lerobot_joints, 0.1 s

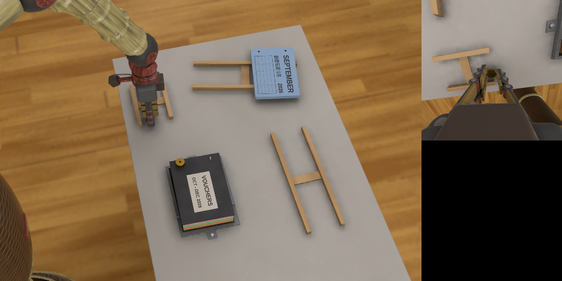R joints -30 42 33 78 0 27 36, 553 300 31, -1 0 -100, -12 -99 0, 23. Torso joints 392. Base. Camera 481 -736 1455, 13 54 -83, 97 -24 -1
{"j1.pos": -29.7, "j2.pos": 42.2, "j3.pos": 33.2, "j4.pos": 78.3, "j5.pos": 0.3, "j6.pos": 26.5, "j7.pos": 36.3, "grip.pos": 17, "t1.pos": 391.6, "forward.pos": 0.0, "left.pos": 0.0, "turn_left.pos": 0.0}

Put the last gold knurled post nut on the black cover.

{"j1.pos": -29.0, "j2.pos": 38.1, "j3.pos": 34.3, "j4.pos": 81.4, "j5.pos": -0.2, "j6.pos": 23.2, "j7.pos": 34.0, "grip.pos": 11, "t1.pos": 391.7, "forward.pos": -0.1, "left.pos": -0.1, "turn_left.pos": 0.0}
